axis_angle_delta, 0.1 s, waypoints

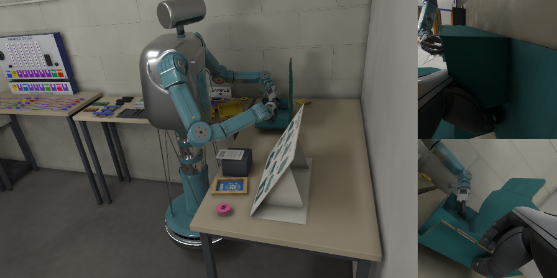R 463 -68 112, 18 46 -87, 32 81 50, 23, tips 15 25 125, 21 62 126, 4 64 125. L 524 276 16, 66 -16 -73, 19 98 -5, 1, tips 14 -35 125, 20 -48 125, 4 -53 124. Base. Camera 462 -1526 811, -19 86 -47, 98 16 -12

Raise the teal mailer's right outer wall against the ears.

right position: 0.0 -0.4 0.4; rotation: -0.72 0.55 0.42 1.2; gripper: 1.7; thumb: 0.1 0.1 0.0; index: 0.0 -0.6 -0.1; middle: 0.0 -0.5 0.0
left position: -0.1 -0.3 -1.6; rotation: -0.46 -0.86 -0.21 2.2; gripper: 0.0; thumb: 0.2 -1.2 -0.3; index: 0.0 0.3 -0.1; middle: 0.0 0.0 0.0
base: 0.0 0.0 0.0
